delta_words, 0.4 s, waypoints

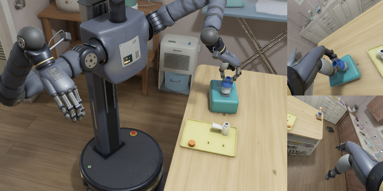R -230 617 725, 0 100 0, 73 0 -68, 96, tips 15 -12 123, 21 106 124, 4 106 125, -13 107 122, -28 104 102. L 362 801 1116, -1 100 0, -100 -1 6, 17, tips 16 -31 124, 23 -62 125, 7 -64 125, -10 -40 59, -21 -40 54. Base. Camera 966, 0 62 78, 100 1 0

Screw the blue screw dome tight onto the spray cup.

R right 0 tipaway 0 L right 1 cw 47 close 16t500489497i500502499m500504498r500499498l500499498 B500500500
